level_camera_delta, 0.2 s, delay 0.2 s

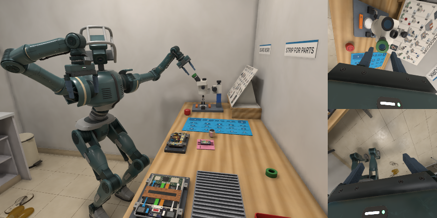R -348 151 801, 0 100 0, -56 0 -83, 110. L 211 158 1535, 59 80 -10, 79 -60 -15, 49. Base. Camera 484, -1 29 96, 100 5 0

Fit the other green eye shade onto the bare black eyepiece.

R500500500 L500500500 B513477491
